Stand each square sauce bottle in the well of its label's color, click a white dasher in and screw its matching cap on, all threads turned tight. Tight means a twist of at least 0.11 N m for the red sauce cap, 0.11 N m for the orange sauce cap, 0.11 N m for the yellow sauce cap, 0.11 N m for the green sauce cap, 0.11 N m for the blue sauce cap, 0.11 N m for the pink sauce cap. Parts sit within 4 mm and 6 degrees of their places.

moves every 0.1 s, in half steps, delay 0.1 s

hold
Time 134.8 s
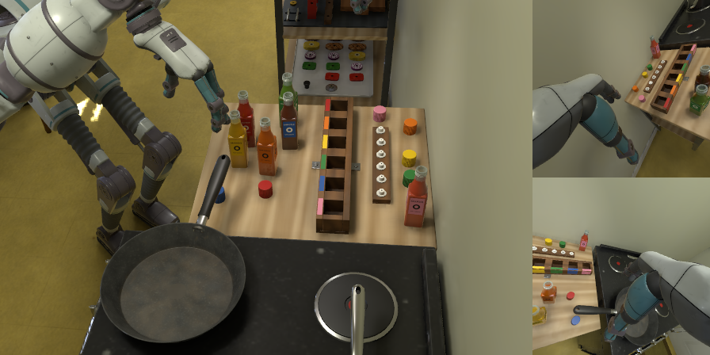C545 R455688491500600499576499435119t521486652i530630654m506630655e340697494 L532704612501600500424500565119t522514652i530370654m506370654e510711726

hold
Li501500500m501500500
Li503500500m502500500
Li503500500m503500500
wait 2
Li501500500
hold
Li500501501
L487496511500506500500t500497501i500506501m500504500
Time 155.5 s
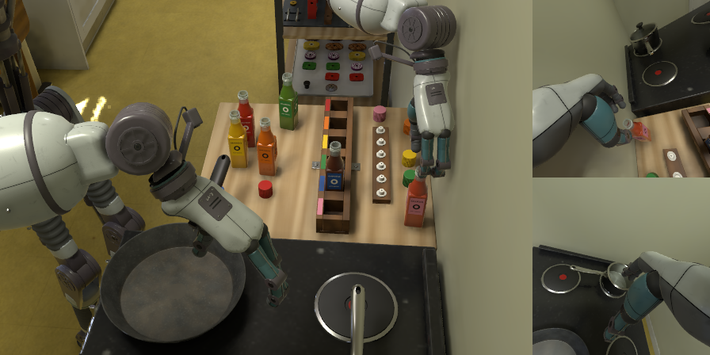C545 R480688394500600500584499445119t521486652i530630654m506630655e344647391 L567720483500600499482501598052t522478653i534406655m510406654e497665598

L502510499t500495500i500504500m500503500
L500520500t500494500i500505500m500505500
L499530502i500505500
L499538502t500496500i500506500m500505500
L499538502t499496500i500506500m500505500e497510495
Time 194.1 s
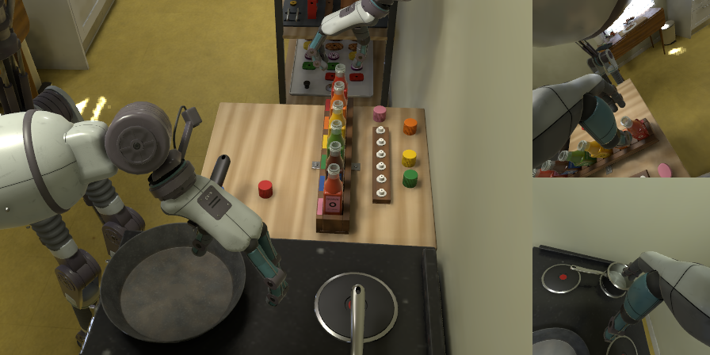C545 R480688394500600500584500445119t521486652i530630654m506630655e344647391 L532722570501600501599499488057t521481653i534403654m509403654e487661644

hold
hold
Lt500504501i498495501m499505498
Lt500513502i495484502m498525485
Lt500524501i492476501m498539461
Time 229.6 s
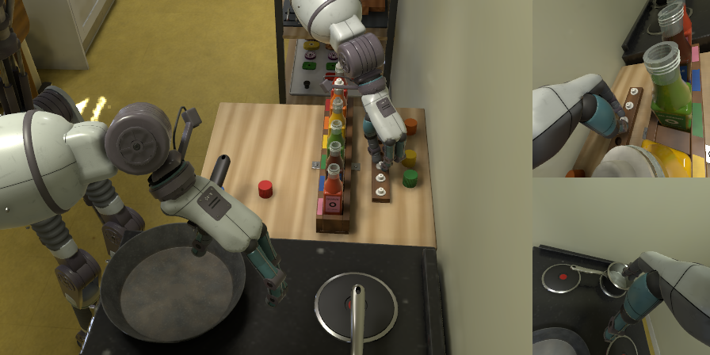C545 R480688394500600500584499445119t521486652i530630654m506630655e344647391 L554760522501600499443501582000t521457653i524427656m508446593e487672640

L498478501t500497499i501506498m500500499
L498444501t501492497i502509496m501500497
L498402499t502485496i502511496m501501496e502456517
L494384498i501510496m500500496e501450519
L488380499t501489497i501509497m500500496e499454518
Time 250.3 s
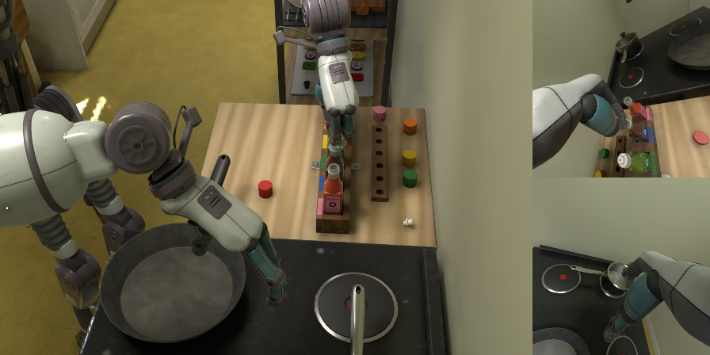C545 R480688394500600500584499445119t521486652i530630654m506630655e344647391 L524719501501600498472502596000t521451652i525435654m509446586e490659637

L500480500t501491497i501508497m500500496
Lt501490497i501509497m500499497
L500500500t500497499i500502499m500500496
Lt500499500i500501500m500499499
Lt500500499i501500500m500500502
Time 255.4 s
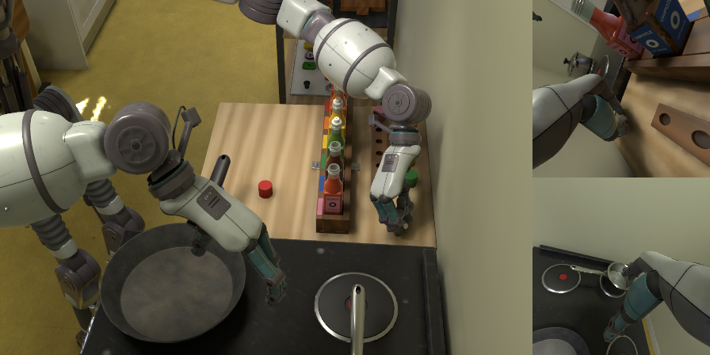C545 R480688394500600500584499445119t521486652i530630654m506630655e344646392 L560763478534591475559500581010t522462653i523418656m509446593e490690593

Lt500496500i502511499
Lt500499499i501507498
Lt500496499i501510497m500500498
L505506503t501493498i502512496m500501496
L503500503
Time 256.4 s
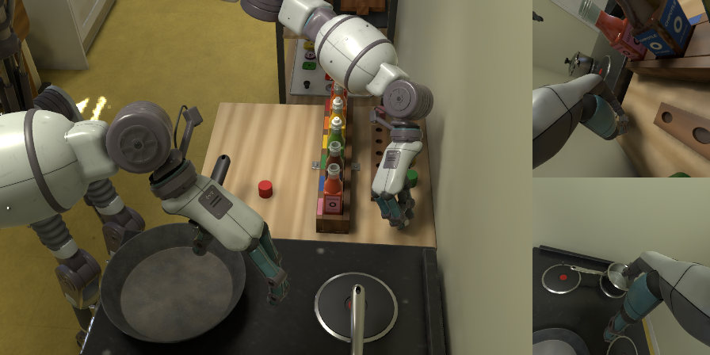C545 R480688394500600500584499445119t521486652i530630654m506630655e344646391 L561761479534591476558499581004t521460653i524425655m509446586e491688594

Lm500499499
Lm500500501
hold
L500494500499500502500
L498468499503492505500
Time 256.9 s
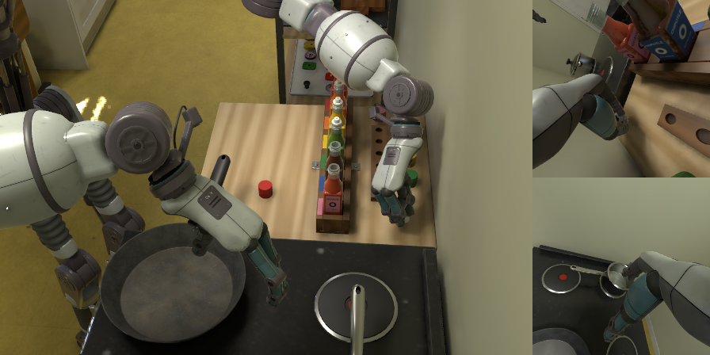C545 R480688394500600500584499445119t521486652i530630654m506630655e344646391 L560759479534591476558499581005t521461653i524425656m509446585e491687595

L498436499506482508500
L495402503509468515500e518436527
L486390513509458519500t502494499e519424536
L476384521508454523500t502493498m500500499e516422550
L465390532508454525500t502492498i500506498m500499498e511428559
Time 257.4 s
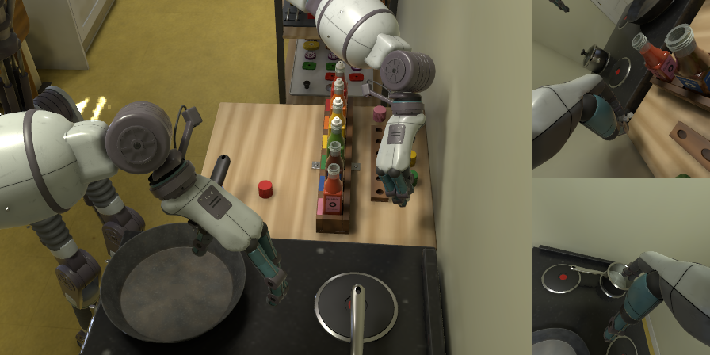C545 R480688394500600500584499445119t521486652i530630654m506630655e344646391 L559740480529595488540500592005t521461654i524425656m509446585e495675601

L452406547505452526500t502491497i501507498m500499497e505438574
L441416557504452526500i501508498m500499497e497446588
L430434568501452527500t502492498m500500497e488456600
L422456576499452527500e482468607
L416474583497452528500m500500498e474478613
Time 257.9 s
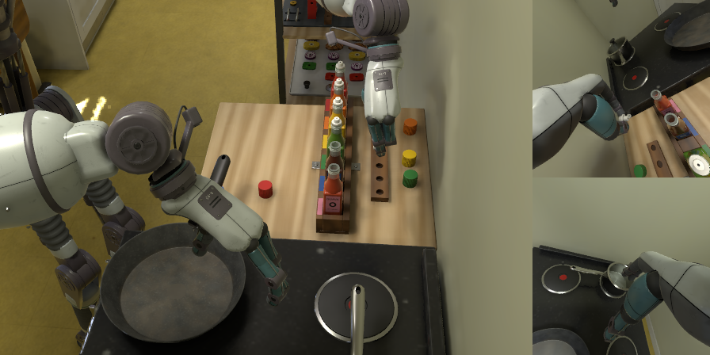C545 R480688394500600500584499445119t521486652i530630654m506630655e344646392 L544716493510600500497500600005t522459653i524424656m509445581e495658621

L413486585495454528500e465486615
L415500585493454525500e457494615
L415516585491452525500e449500613
L416536583489452526500e444506609
L421548580486454523500e439508604
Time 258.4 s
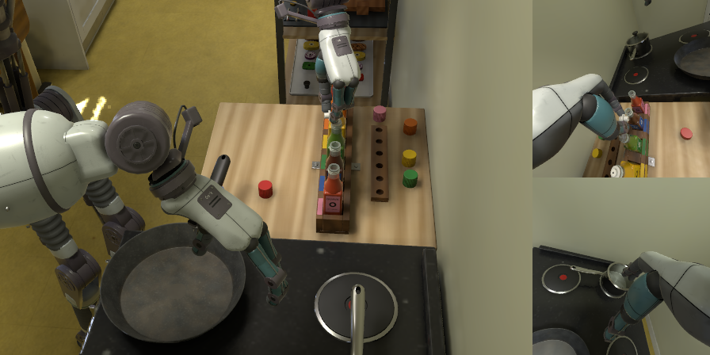C545 R480688394500600500584500445119t521486652i530630654m506630655e344646392 L521714515489599494455501589005t523460653i524425656m509445579e484655652

L429570572486454521500
L437588564484452521500
L449602551483452518500t501493498i501507498
L461610539481454516500t501492498i501508498
L472614528480456513500
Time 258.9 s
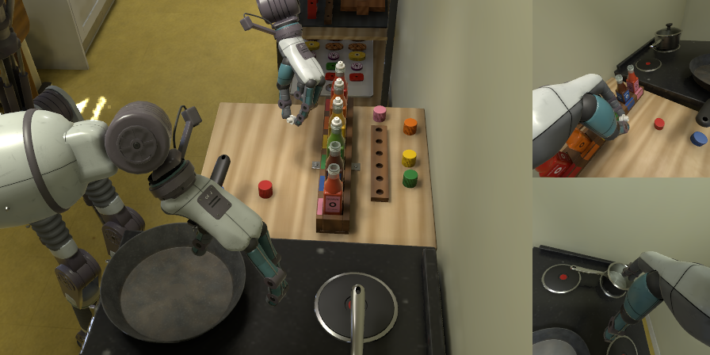C545 R480688394501600500584499445119t521486652i530630654m506630655e344646392 L502733532479593472421501562005t523460653i524425656m509445579e469659674

L482612520480456511500
L489598511481462507500
L494580507484468506500e498542493
L497548503491480504500
L500520500t501494499i501506499
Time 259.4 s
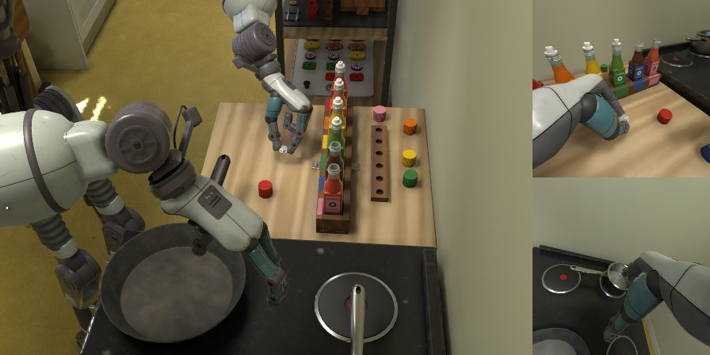C545 R480688394501600500584499445119t521486652i530630654m506630655e344646391 L498759536484585449405500530005t522460653i524425656m509445579e465670677

Lt501495499i501505499m500500501
Lm500500503
Lt500495499m500501504
Lm500501504
L502500501
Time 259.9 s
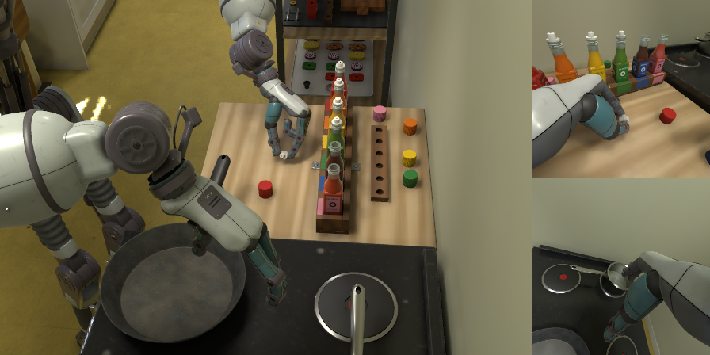C545 R480688394500600500584499445119t521486652i530630654m506630655e344647391 L497761536485584448404500527005t522460653i524424656m509445582e465672676

L502500501
L502500501
hold
hold
L501506498
L501512498
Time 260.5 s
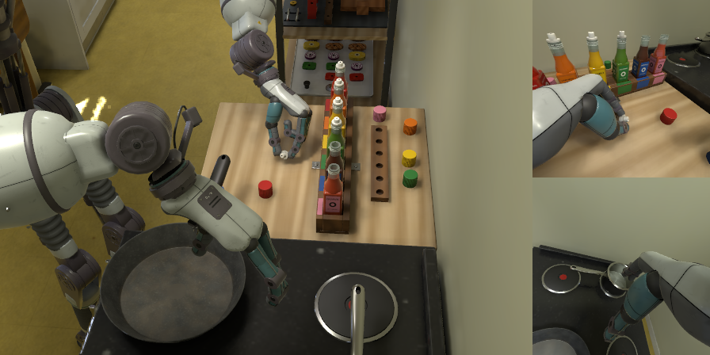C545 R480688394500600500584499445119t521486652i530630654m506630655e344647391 L498761536486584448404500527005t522460654i524425656m509446584e465672676

L501516498
L501512498
L500508500499500498500
hold
L500502500500500500500m500500501
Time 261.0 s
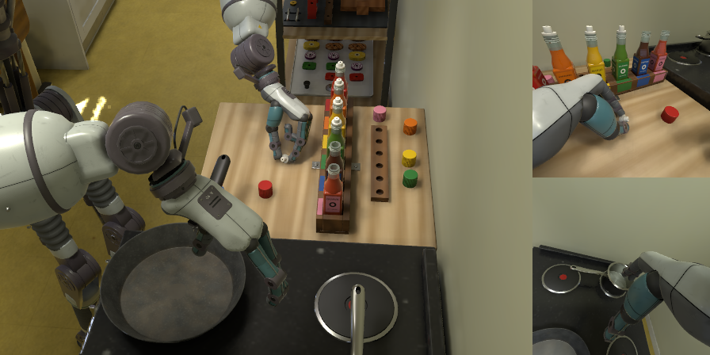C545 R480688394500600500584499445119t521486652i530630654m506630655e344647391 L498764535486584447404501527005t522460654i524425656m509446584e465673675

L500502500
Lm499500500
Lt500497499i500504499
Lt500499500i500501500m500500499
Lt500501500i500499500m501500500
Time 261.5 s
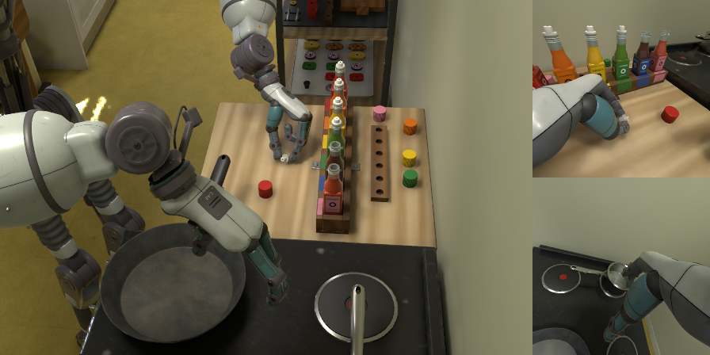C545 R480688394500600500584499445119t521486652i530630654m506630655e344647391 L498764535486584447404501527005t522460654i524425656m508446584e465673675

hold
Lt499502500i500499500
Lt499502500
Lt500504500i500497499
Lt499508500i499492499m500500503
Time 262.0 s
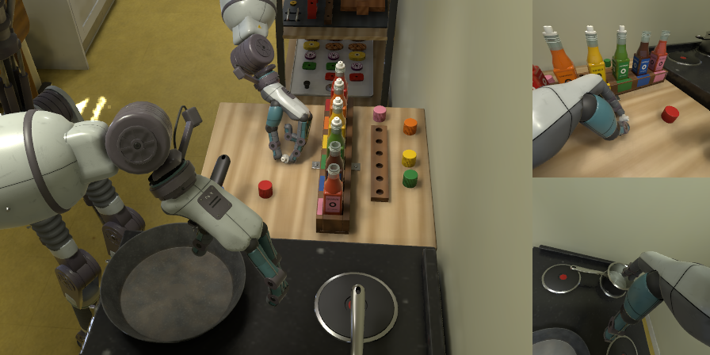C545 R480688394500600500584499445119t521486652i530630654m506630655e344647391 L498764535486584447404501527007t523461653i524423656m509446584e465673675

Lt499513500i499490499m499501504
Lt498514500m499501504
Lt498512500i500497500m499500503
Lm500500503
Lt498504500i500501500m500500503
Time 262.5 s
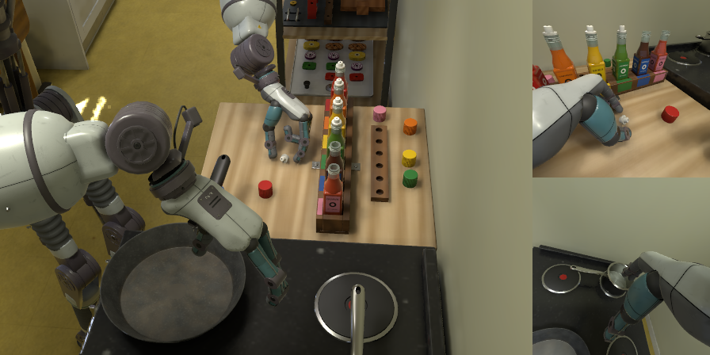C545 R480688394500600500584499445119t521486652i530630654m506630655e344647391 L498764535486584447404501527024t522474653i523413655m508447589e465673675

Lm500499503
Lt498501500
Lt498500500
Lt497499500
Lt497498500
L500500500t497497500
L502494501t498497500
L502486499502500499500t498497500
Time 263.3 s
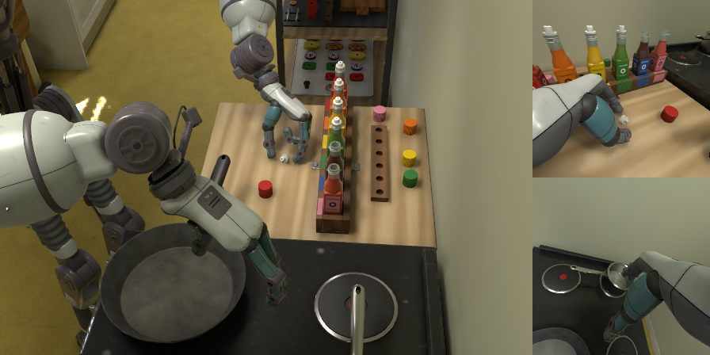C545 R480688394500600500584499445119t521486652i530630654m506630655e344647391 L498764535486584447404500527025t521475653i523413655m508446593e465673675

L500472492512504495500t500498500
L497464487525510490500t501498500
L496470482551520480500t502498500
L493482481570528471500e559500418
L491492479580532465500e570508392
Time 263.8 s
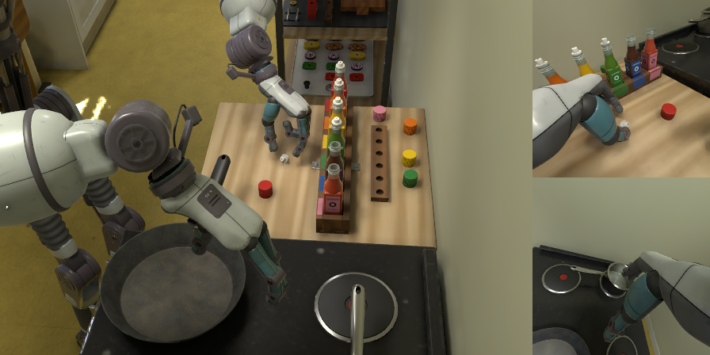C545 R480687394500600499584499445119t521486652i530630654m506630655e344647391 L498758534491596472407502537021t521471653i523413655m508446593e469671671

L491494479581532459500e570516376
L486498482578532455500e565524366
L486500484573532451500e555524364
L489500487562528454500e541522376
L492500490548522461500e529518400
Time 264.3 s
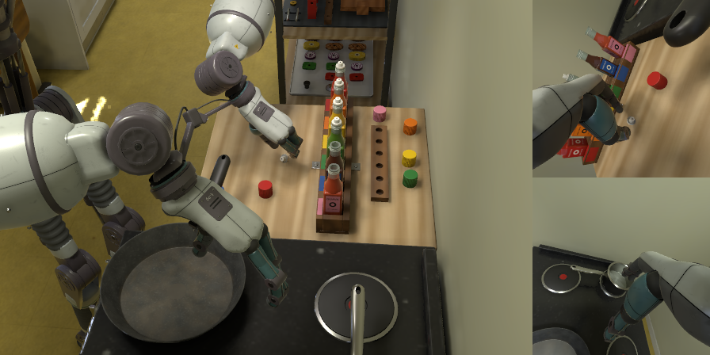C545 R480688394500600500584500445119t521486652i530630654m506630655e344647391 L497757532529589535422501562021t521471653i523413655m508446593e486675641

L493502494527512476500e514512440
L497502497511504490500
hold
hold
hold
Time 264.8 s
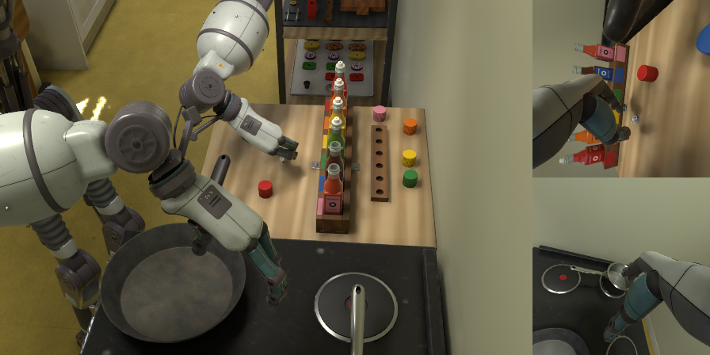C545 R480688394500600500584499445119t521486652i530630654m506630655e344646392 L496756532544576547427501568021t521471653i523413655m508446593e490678628

hold
hold
hold
hold
L498510499500504500500
L498522501500506500500
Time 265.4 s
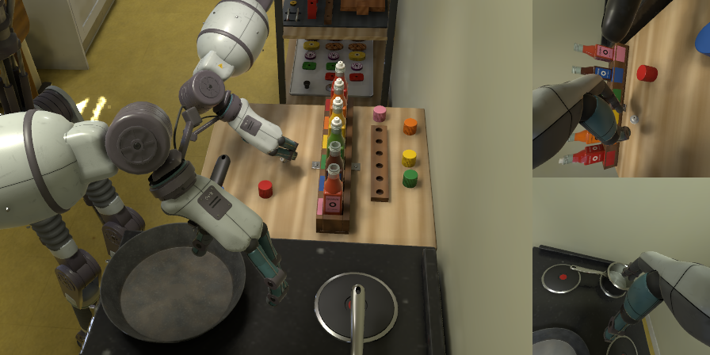C545 R480688394500600500584499445119t521486652i530630654m506630655e344646391 L496756532544577547427501568021t521471653i523413655m508446593e490678628

L499528504500506500500
L499526502500504500500
L499526502
L500524500500502500500
L500514500
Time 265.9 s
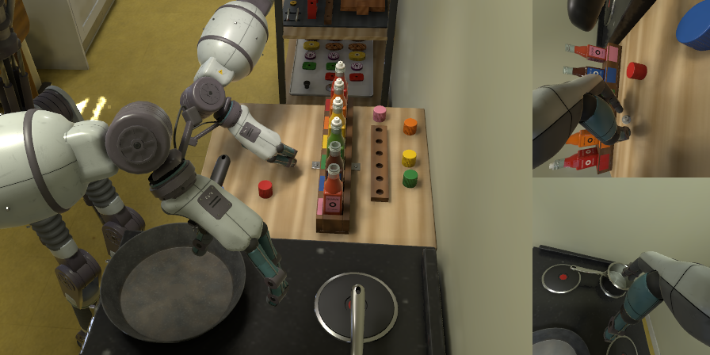C545 R480688394500600500584499445119t521486652i530630654m506630655e344646391 L496763532546576545430500571021t521471653i523413655m508446593e489680628

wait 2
L500502500
Li499501500
L499504502
hold
L499504502500500500500
Li500501499
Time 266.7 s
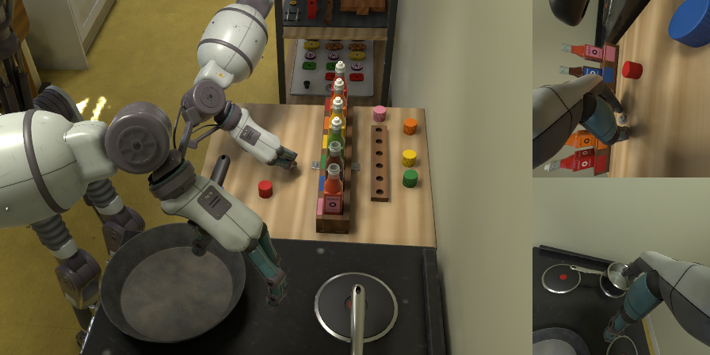C545 R480688394500600500584499445119t521486652i530630654m506630655e344646391 L496764532547576545430501572021t521471653i522413655m508446593e489681628

hold
Lt500499500i500504499
L501504502t500496500i500504500
L503506503
Lt500496500i500504500
L501506504t500496500i500504500
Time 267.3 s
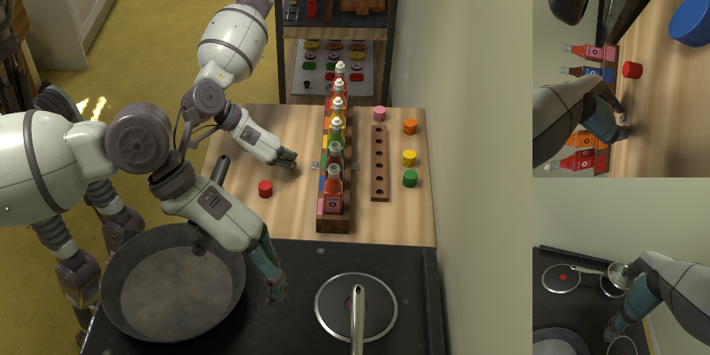C545 R480688394500600500584499445119t521486652i530630654m506630655e344646391 L496764532547576544430501572017t521468653i522415655m508445593e489681629

Li501505500
Lt501496500i501506500
Lt500496500i501506500
Li501507499
Lt500497500i501508499
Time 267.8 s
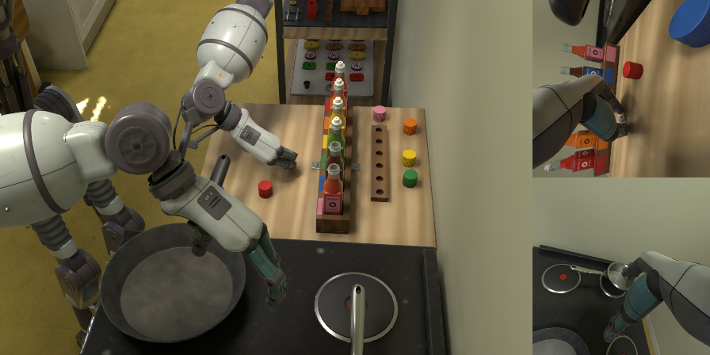C545 R480688394500600500584499445119t521486652i530630654m506630655e344647391 L496764532547576544430502572011t521462653i523417656m508445593e489681629

Lt500497500i501509499
Lt500496500
Li501509499
Lt500499499i501506498
Lt501496498i502510497m500500497
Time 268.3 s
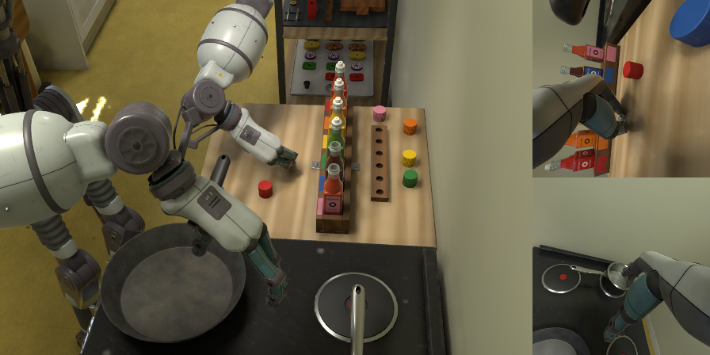C545 R480688394500600500584499445119t521486652i530630654m506630655e344647391 L496764532548576544430502572006t521459653i523419656m508445593e489681629

L501504504t501495498i502511497m500501496
L499500504
L499494504m500500496e502490499
L499488502t500494499i501508498m500500496
L500482500t500496499i500505499m500500496
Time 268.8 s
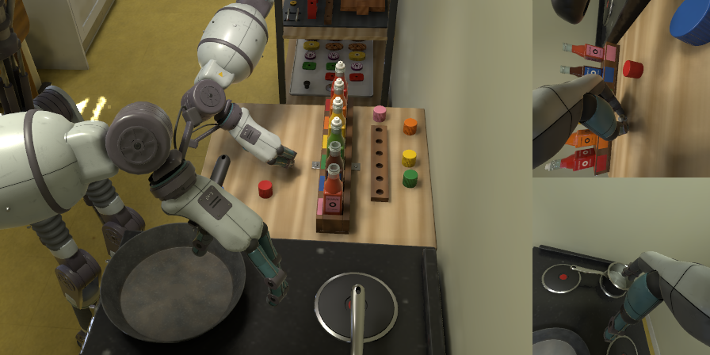C545 R480688394500600500584499445119t521486652i530630654m506630655e344647391 L496764532547576545430501572005t522460653i524423655m509446588e489681629

L500482500t500496499i500503499m500500496
hold
Lm500499500
Lm500500501
hold
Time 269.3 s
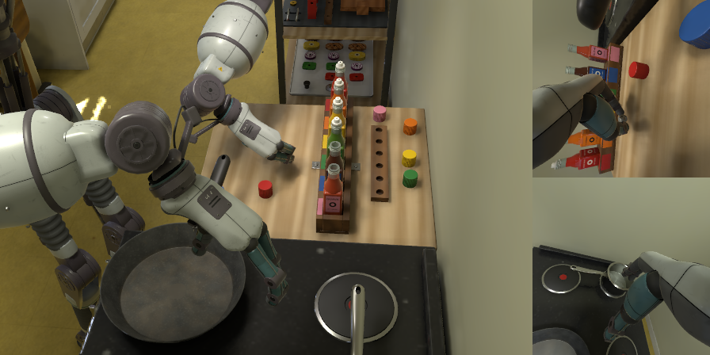C545 R480688394500600500584499445119t521486652i530630654m506630655e344646391 L496761532547576545430501572006t522460653i523422655m509445584e489679629

L500500500498498501500
L503498503486492513500
L507496506470486527500
L510494511452480539500e475474595
L511496513441476544500e462470612
L510496515434472545500e451474622
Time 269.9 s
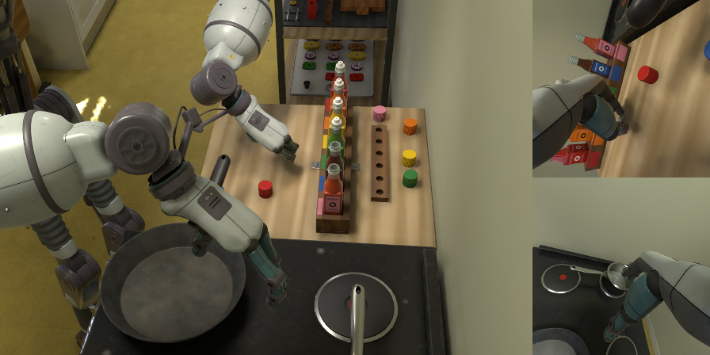C545 R480688394501600500584499445119t521486652i530630654m506630655e344646391 L497761533529590532424502564006t521460653i523422655m509446584e486676640

L510496515430472544500t501495499i501505499e441476619
L508502517432474538500t501494499i501506499m500499499e441482606
L508502517438478531500t501493499m500499498e446486587
L505510512453484521500t501493498i501507498m500499497
L502516507470488513500m500500497
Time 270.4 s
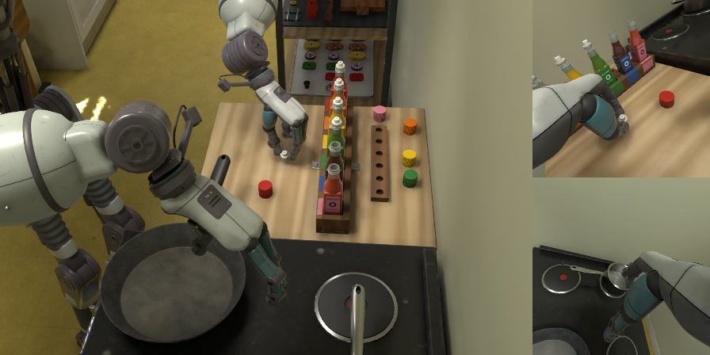C545 R480688394501600500584499445119t521486652i530630654m506630655e344646391 L497761534494597477410505543006t522459653i524422655m509445583e472671667

L499518502484494506500m500500497
L499518502493498502500t500495499i500505499m500500499
L500512500t500497499i500503499m500500501
L500504500498500499500m500501503
Li501504499m500501504
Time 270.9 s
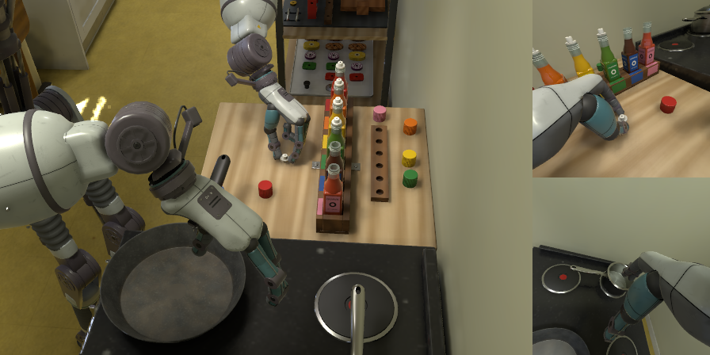C545 R480688394500600500584499445119t521486652i530630654m506630655e344647391 L497764534490592463407505538006t522459653i523422655m509445580e469672671

Li501506499
Li501505499m500500501
Lt500499500i500501500m500500499
Lt500501500i500499500m500500498
hold
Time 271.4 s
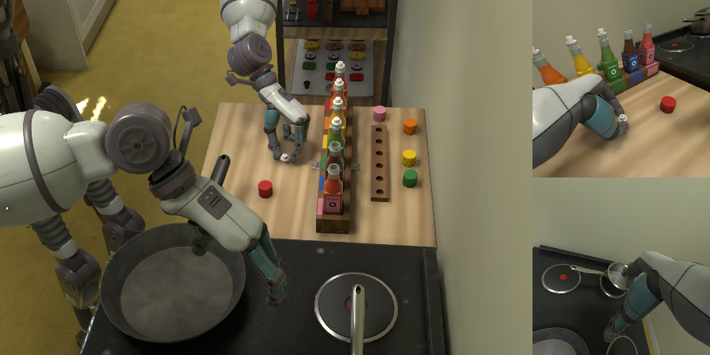C545 R480688394500600500584499445119t521486652i530630654m506630655e344647391 L497764534490592462408505538006t522459653i524421655m509446584e469672672

Li500499500
Lt500502500
Lt500504500i499497499
Lt500505500
Lt500505501
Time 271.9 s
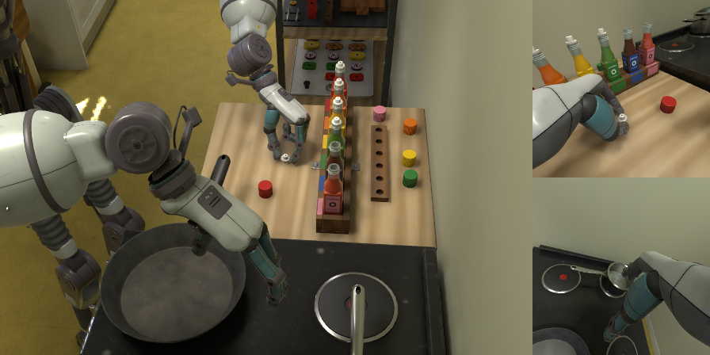C545 R480688394500600500584499445119t521486652i530630654m506630655e344647391 L497764534490592462408505538007t522460652i523419655m509446582e469672672

Lt500505501i500500501
Li500501500
L500504500t499505501i500501500
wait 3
L500502500
hold
L500498500t498504501
L500490500502498501500
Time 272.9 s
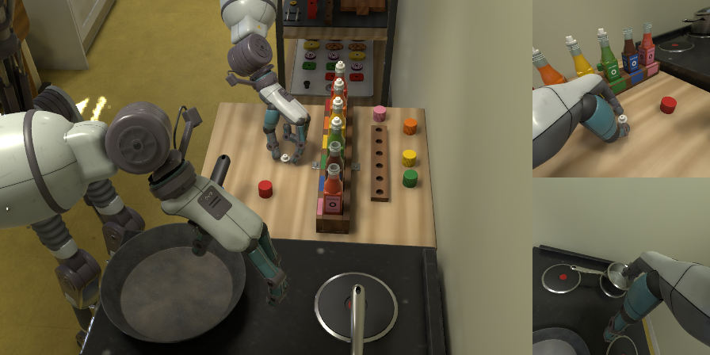C545 R480688394500600500584499445119t521486652i530630654m506630655e344647391 L498764534490592462408505538011t523463652i523418655m509446582e469672671

L501474498509490498500
L499460496516482496500t500499500m500500503
L494464492528472495500
L493474488538462496500t500499500m500502505e551522416
L493484486542458497500m500502505e560528392
